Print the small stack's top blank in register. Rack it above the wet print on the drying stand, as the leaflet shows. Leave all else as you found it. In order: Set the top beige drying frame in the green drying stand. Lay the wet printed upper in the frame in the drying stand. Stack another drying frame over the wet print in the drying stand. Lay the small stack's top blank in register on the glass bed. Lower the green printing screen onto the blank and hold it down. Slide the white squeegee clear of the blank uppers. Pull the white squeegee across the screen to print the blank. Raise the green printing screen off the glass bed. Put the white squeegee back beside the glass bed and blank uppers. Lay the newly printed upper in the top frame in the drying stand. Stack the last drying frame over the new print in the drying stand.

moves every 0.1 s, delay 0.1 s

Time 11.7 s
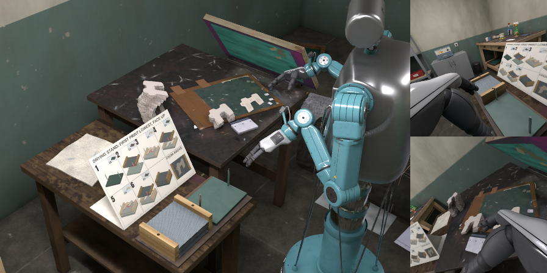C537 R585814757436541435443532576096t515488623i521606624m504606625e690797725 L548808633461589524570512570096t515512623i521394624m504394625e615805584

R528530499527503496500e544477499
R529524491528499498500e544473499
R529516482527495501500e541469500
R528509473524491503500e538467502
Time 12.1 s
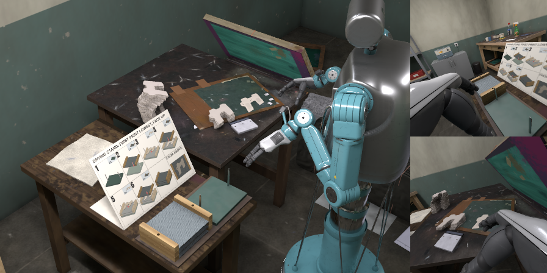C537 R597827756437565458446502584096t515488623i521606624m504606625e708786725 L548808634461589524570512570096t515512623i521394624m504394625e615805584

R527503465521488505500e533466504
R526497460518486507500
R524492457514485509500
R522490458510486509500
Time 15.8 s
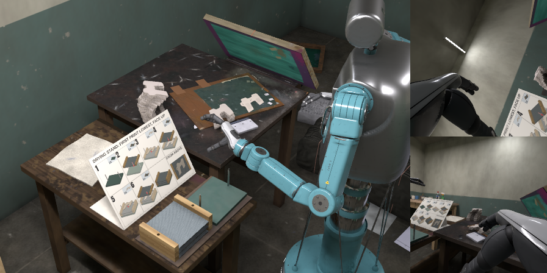C537 R617822723436567462425459552096t515488623i521606624m504606625e725762728 L503797647418541539509577436096t515512623i521394624m504394625e596798564

L500533488473522501500e485490486
L501533482473521498500e485489487
L502533476474519496500e485488488
L503530469475517494500e485488488
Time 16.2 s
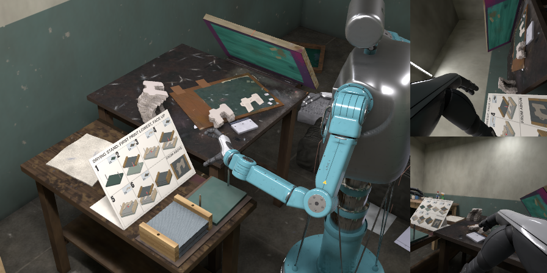C537 R617822723436567462425459552096t515488623i521606624m504606625e725762728 L503811640430558542486546413096t515512623i521394624m504394625e590794559

L505528464475516492500e485488488
L505525459476514490500e486488489
L506520456477511489500e487488491
L507516454478509488500e488488491
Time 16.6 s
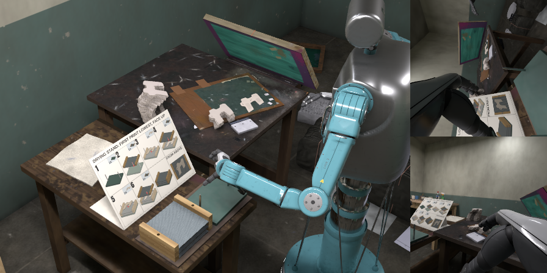C537 R617822723436567462425459552096t515488623i521606624m504606625e725762728 L506822623447579531471517406096t515512623i521394624m504394625e585789554

L507511453480508488500e488488492
L508508454482507488500e489489493
L508504456483505489500e491490493
L509501459484504489500e492491494
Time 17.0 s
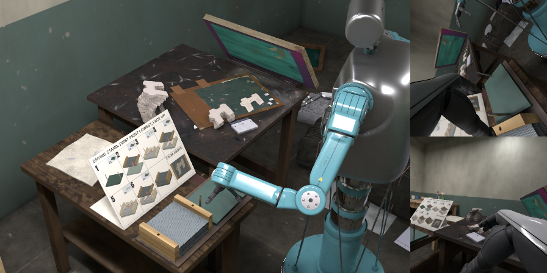C537 R617822723436567462425459552096t515488623i521606624m504606625e725762728 L510827602463592512462497407096t515512623i521394624m504394625e581784551

L509498462486503489500e492492495
L508497467488502491500e493492496
L507496472490501492500e495493496
L506496478492501493500e495495497
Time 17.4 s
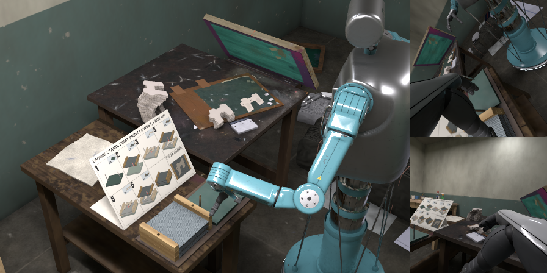C537 R617822723436567462425459552096t515488623i521606624m504606625e725762728 L514826587476597496458486410096t515512623i521394624m504394625e579781549

L505496483494501494500e496496498
L504497488496500496500e498497499
L502498493498500498500
hold
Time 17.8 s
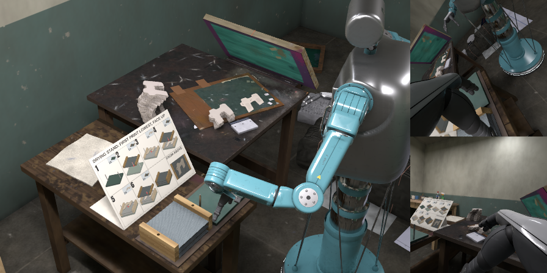C537 R617822723436567462425459552096t515488623i521606624m504606625e725762728 L516824581482598490457483411096t515512623i521394624m504394625e578780548

hold
hold
R504500510 L500508500t500495501i500505501m500506500
R509500521 L500517500499500500500t500489501i500511501m500511500
R513500528 L500522501t500489501i500512501m500512500
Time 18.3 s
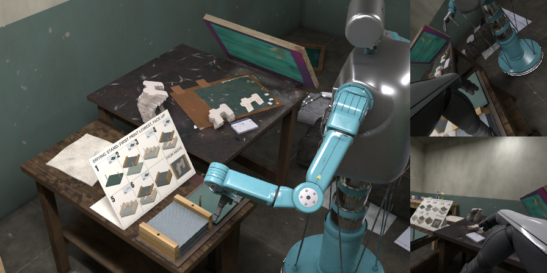C537 R618822726436567462425459552096t515488623i521606624m504606625e725760732 L515827581482598490456483412096t515509624i521398625m504397625e578780549

R514500531 L500522501t500487500i500512500m500512500
R514500532 L500520500t500488500i500511500m500512500
R514501531e497487514 L500516500t500488500i500511500m500512500
R512501526e500496502 L500509500t500487500i500511500m500512500
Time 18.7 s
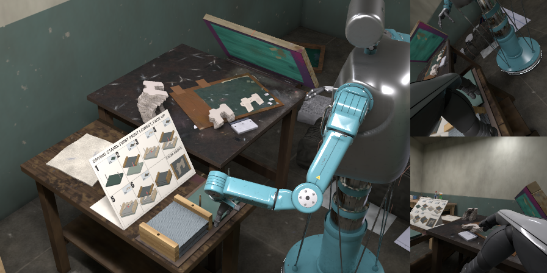C537 R624822739436567462425459552096t515488623i521606624m504606625e724752740 L515835581482598490456482412066t515494624i521413626m504412625e578782551

R509500520e503500495 Lt500488500i500511500m500512500
R505500511 Lt500490500i500511500m500511500
L500500500t500498500i500503500m500501500
Lt501487498i500510498m500505499
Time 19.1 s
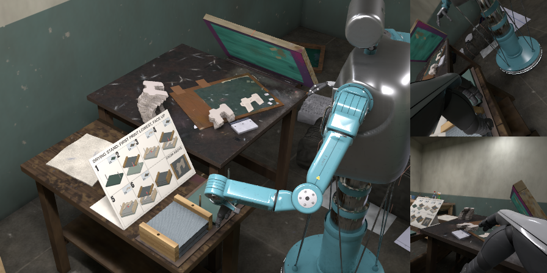C537 R627823746436567462425459552096t515488623i521606624m504606625e724752739 L515837581482598490456482412039t515481624i521427626m504426625e578783551

Lt500498500i500502500m500502500
Lt500493499i500506499m500504499
Lt499503501i500498501m500501501 B501501495
Li500498500 B504504481
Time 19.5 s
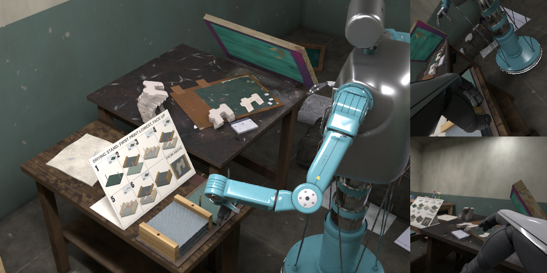C537 R627823746436567462426459552096t515488623i521606624m504606625e725752739 L515837581482598489456482412030t516475624i521431625m504429625e578783551

B508507463
B512510450
B513511445
Lm500500499 B512511448
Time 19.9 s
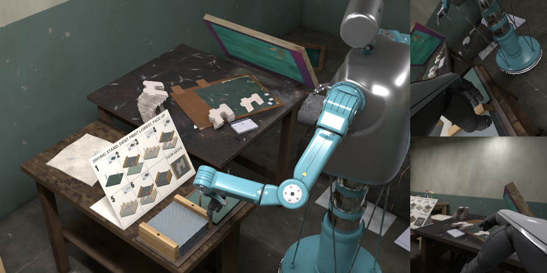C537 R635823746432567470432459561096t515488623i521606624m504606625e731752726 L504837596480598492446482418034t515477625i521429625m504429626e560783560

B509508459
B505504476
hold
hold
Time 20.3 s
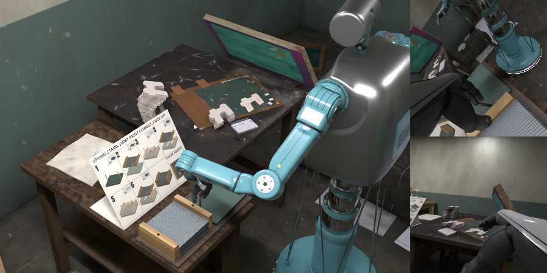C537 R641823746429567477439459568096t515488623i521606624m504606625e734752717 L495837610480598494438482424034t515477625i521429625m504429625e550783567

hold
hold
hold
hold
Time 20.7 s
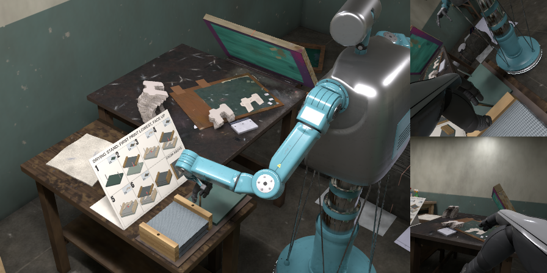C537 R641823746429567477439459568096t515488623i521606624m504606625e734752718 L495837610480598494438482424034t515477625i521429625m504429625e550783567

L500508499
L500517498
L500522498
L500523499
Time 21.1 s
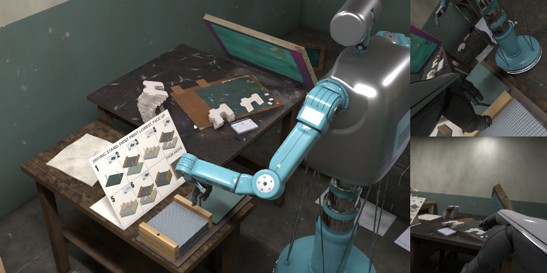C537 R641823746429567477439459568096t515488623i521606624m504606625e734752718 L495843609480598494438482424034t515477625i521429625m504429625e551784568

L500521499
L500517499
L500513500
L500511500
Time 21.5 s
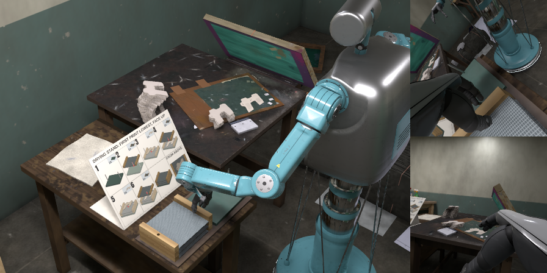C537 R641823746429567477439459568096t515488623i521606624m504606625e734752718 L495850609480598494438482424034t515477625i521429625m504429625e551785570

L500507500
hold
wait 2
Lt500494499i500504500m500504500
hold
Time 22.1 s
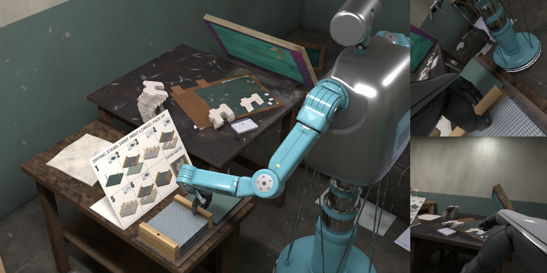C537 R641823746429567477439459568096t515488623i521606624m504606625e734752718 L495852609480598494438482424034t515477625i521429625m504429625e551786571

Lt500494500i500504500m500504500
Li500504500m500504500
Lt500497500i500504500m500504500
Lt500496500i500504500m500504500
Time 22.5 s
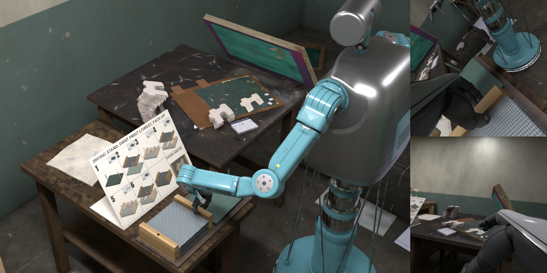C537 R641823746429567477439459568096t515488623i521606624m504606625e734752718 L495852609480598494438482424022t515471624i521434625m504434625e551786571

Lt500501500i500504500m500504500
Lt500496499i500502500m500501500
L500500500t501488497i500506498m500503499
Lt502480493i499511496m500505497
Lt502479493i499512496m500506497
Lt502479493i499513496m500507497
L500493501
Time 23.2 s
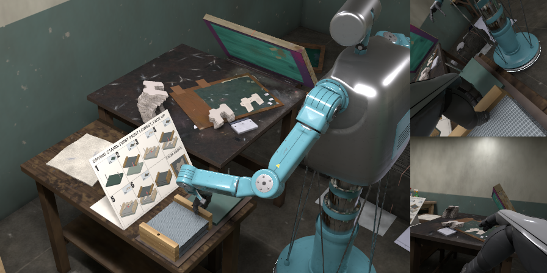C537 R641823746429567477439459568096t515488623i521606624m504606625e734752718 L495852609480598494438482424017t515469624i521437625m504436625e551786571

L500482501499500502500
L500470500498500502500
L501460500
L506459507
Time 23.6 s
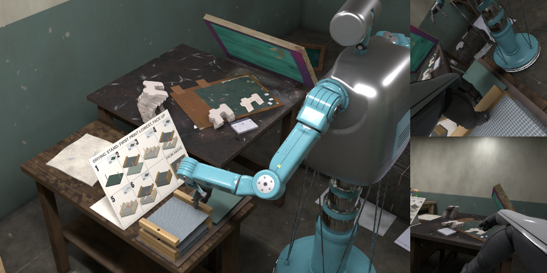C537 R641823746429567477439459568096t515488623i521606624m504606625e734752718 L495840609478597492438480424017t515469624i520437625m504437625e551783566

L516470520
L525484531500499500500
L529495537e511514509
L531501539500499500500
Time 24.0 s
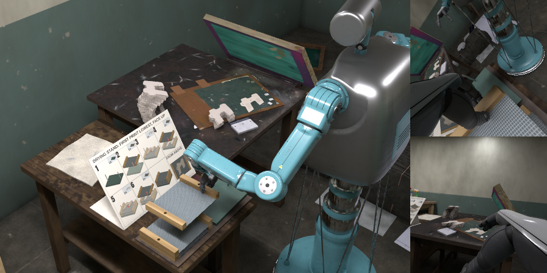C537 R641823746429567477439459568096t515488623i521606624m504606625e734752718 L505832620478597492439480423017t515469624i520437625m504437625e554785566

L532503540500499500500
L532503540500499500500
L531502540500499500500
L531502540501499500500
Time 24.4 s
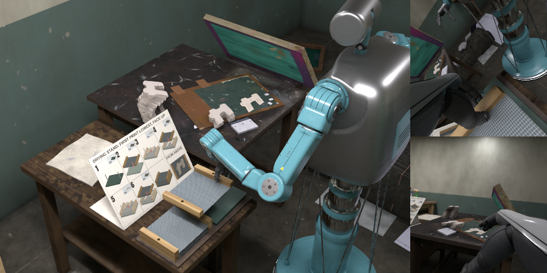C537 R641823746429567477439459568096t515488623i521606624m504606625e734752718 L518833637478597491440480423017t515469624i520437625m504437625e557791573

L530502539501499500500e510515522
L526502533500499500500e510513521
L520501524
L512500515
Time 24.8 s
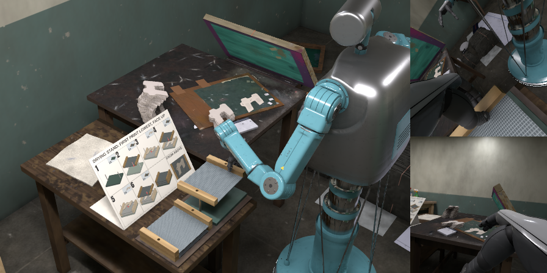C537 R641823746429567477439459568096t515488623i521606624m504606625e734752718 L529834651478597491441480422017t515469624i520437625m504437625e561796581

L505500506
L501500501
hold
hold
L500505500500501501500t501480493
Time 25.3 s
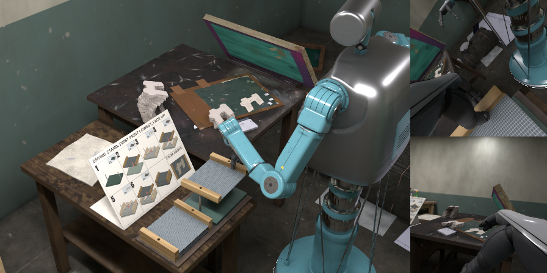C537 R641823746429567477439459568096t515488623i521606624m504606625e734752718 L530834653479597492441480422017t515469624i520437625m504437625e561797582

L500510499500501502500
L501512499500501502500
L501511500
L500509500
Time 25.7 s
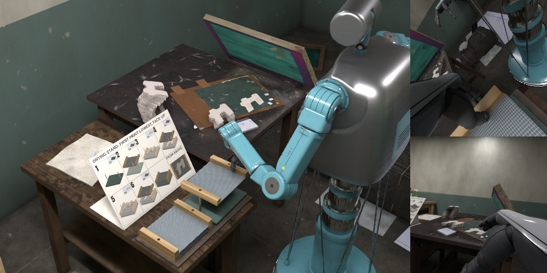C537 R641823746429567477439459568096t515488623i521606624m504606625e734752718 L531839652477597492440479422017t515469624i520437625m504437625e563797581

L499508500
L500505500
hold
hold
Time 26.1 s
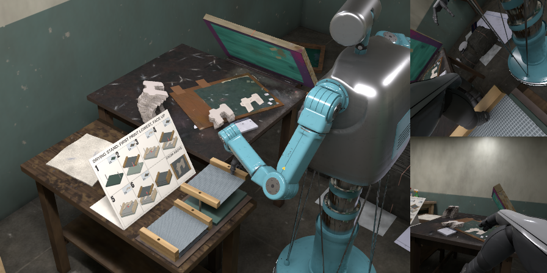C537 R641823746429567477439459568096t515488623i521606624m504606625e734752718 L530841652477597492440479422017t515469624i520437625m504437625e563797581

L500500500
hold
L500505500
L500515500
L500523500
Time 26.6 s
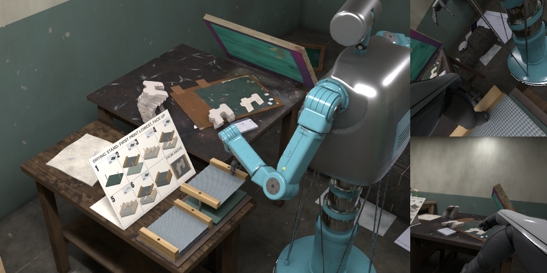C537 R641823746429567477439459568096t515488623i521606624m504606625e734752718 L530844652477597492441479422017t515469624i520437625m504437625e564797581

L500527500
L500527500500500500500
L500526500
L500523500e506504506
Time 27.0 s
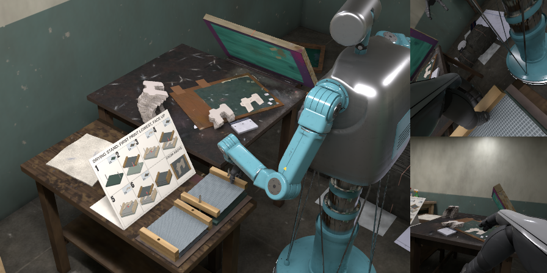C537 R641823746429567477439459568096t515488623i521606624m504606625e734752718 L530856652477597492440480422017t515469624i520437625m504437625e565799583

L500518500
L501511500
hold
hold
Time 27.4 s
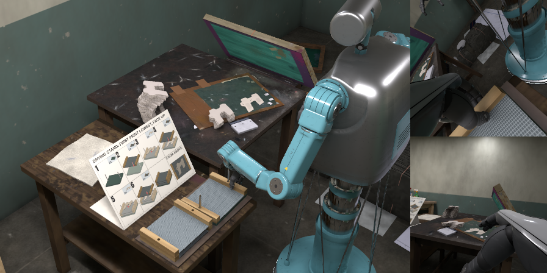C537 R641823746429567477439459568096t515488623i521606624m504606625e734752718 L530861652477597492440480422017t515469624i520437625m504437625e567799584

L500501500
hold
Lt500485495i500510497m500504499
Lt500495499i500503499m500502500
Lt500501500i500499500m500499500
Lt500501500i500498500
Lt500501500i500498500m500498500
Lt500502500i500498500m500497500
Lt500506500i500494500m500494500
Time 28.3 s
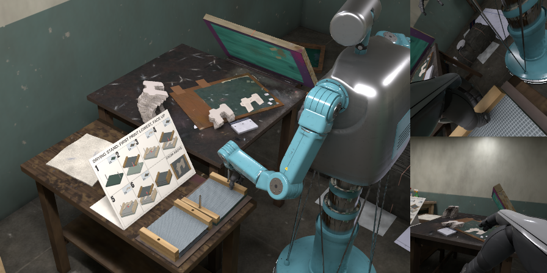C537 R641823746429567477439459568096t515488623i521606624m504606625e734752718 L530861652477597492440479422023t515472624i521434625m504435625e567800584

Lt500509500i500491500m500491500
L500500500i500493500
hold
hold
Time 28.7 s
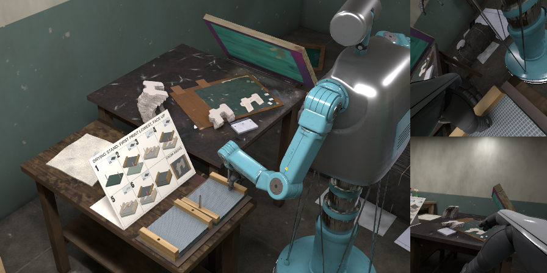C537 R641823746429567477439459568096t515488623i521606624m504606625e734752718 L530861652477597492440479422040t515481624i521426625m504426625e567800584

hold
L500498500
L501490499
L502479498
L503466498500500499500
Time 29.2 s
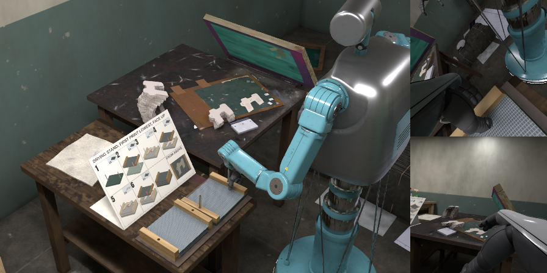C537 R641823746429567477439459568096t515488623i521606624m504606625e734752718 L531858652477597492441479422040t515481624i521426625m504426625e566799583

L503457498
L503452498501499500500
L503453501502497499500e496497497
L501464508506492499500e502502503
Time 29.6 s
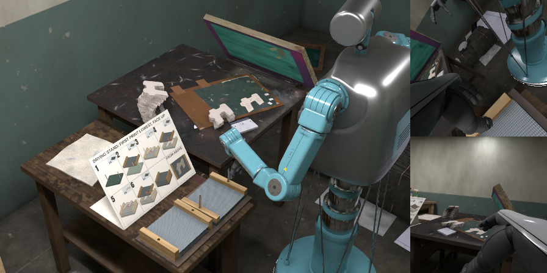C537 R641823746429567477439459568096t515488623i521606624m504606625e734752718 L532840651477597493441480422040t515481624i521426625m504426625e564797579

L498477515510487498500
L496486518511485498500
L495488519511485498500
L495489520512485498500
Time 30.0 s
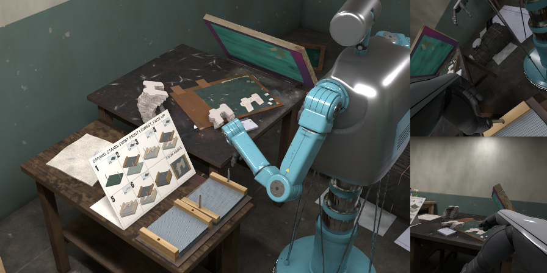C537 R641823746429567477439459568096t515488623i521606624m504606625e734752718 L531830658480598502456493410040t515481624i521426625m504426625e568799582

L496490520512485498500
L496491519512485499500
L496490519512485499500
L496490519512485499500
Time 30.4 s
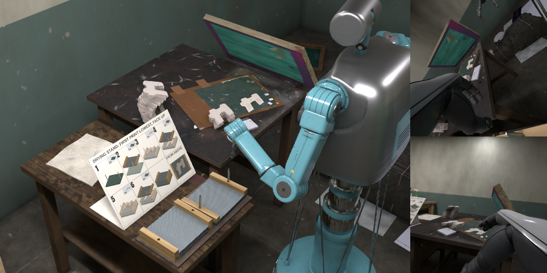C537 R641823746429567477439459568096t515488623i521606624m504606625e734752718 L530826667481597515477510403040t515481624i521426625m504426625e575802586

L496491519511485499500
L496490519511485499500e516504509
L496490519512485499500e510502502
L497491519512485498500e506501498
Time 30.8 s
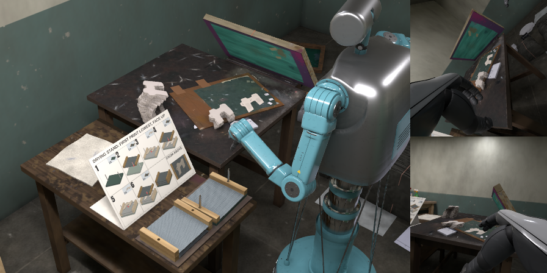C537 R641823746429567477439459568096t515488623i521606624m504606625e734752718 L528821675478594526499527404040t515481624i521426625m504426625e581804589

L497491519512485498500e506501499
L496490520512485499500e508501503
L497490520512485499500e510502506
L497490520512485499500e512502510
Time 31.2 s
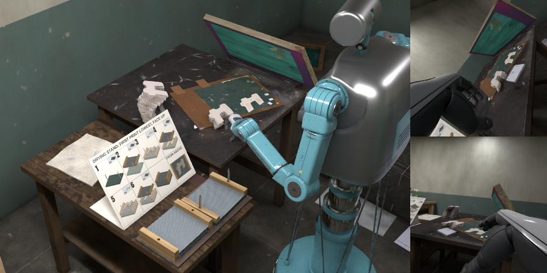C537 R641823746429567477439459568096t515488623i521606624m504606625e734752718 L526817684474589537521543412040t515481624i521426625m504426625e584805591

L497491519512485498500e514503514
L497491519512485498500e517503518
L497491519511485499500e519502520
L498492517509487499500e517501519
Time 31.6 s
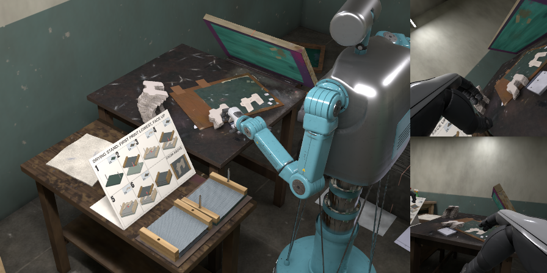C537 R641823746429567477439459568096t515488623i521606624m504606625e734752718 L524813693467583546540556427040t515481624i521426625m504426625e591806598

L499494513507491499500e513500516
L499497507504495500500e508500509
Le504500503
hold
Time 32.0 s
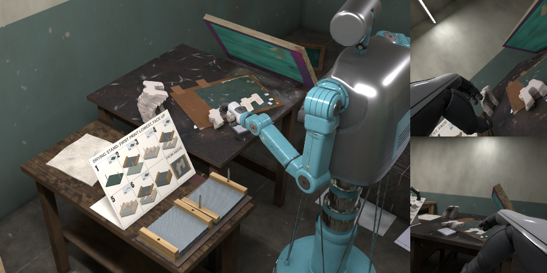C537 R641823746429567477439459568096t515488623i521606624m504606625e734752718 L524811697462579548549561438040t515481624i521426625m504426625e594806602

hold
B501497500
B503490500
B506480499
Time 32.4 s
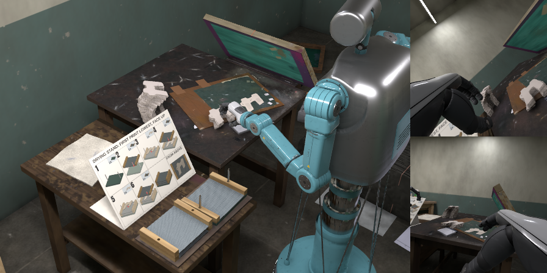C537 R642822747429567477439459568096t515488623i521606624m504606625e735752720 L524811698462579548548561438040t515481624i521426625m504426625e595806604

L501500502500500500500 B509469498
B512459497
B515451497
L500500501 B517445497
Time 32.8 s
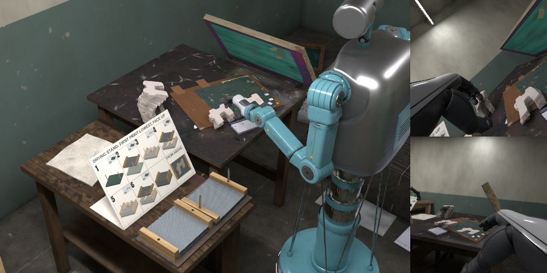C537 R649822764429567478440459568096t515488623i521606624m504606625e742752735 L531811716463579549548562437040t515481624i521426625m504426625e601806621

B518440496
B518438496
B519438496
B518440497
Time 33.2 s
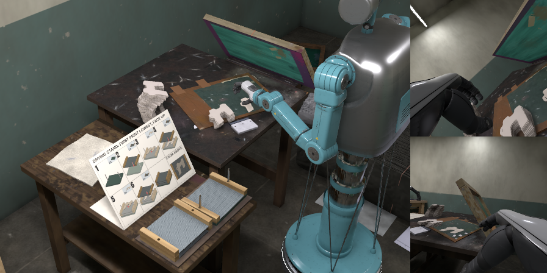C537 R660823791429567479440459569096t515488623i521606624m504606625e753752761 L542811744463579549547561437040t515481624i521426625m504426625e611806648

B517443497
B516448497
B514455497
B511464497
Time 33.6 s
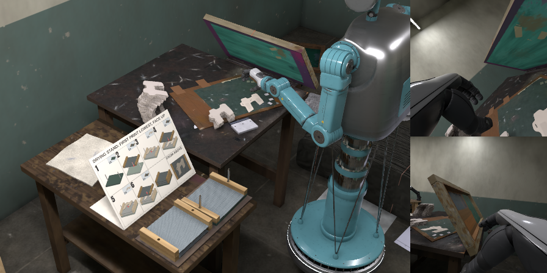C537 R670823814429567479441459569096t515488623i521606624m504606625e762752783 L551811768464579549547561436040t515481624i521426625m504426625e619806671

B508474498
B504484499
hold
hold
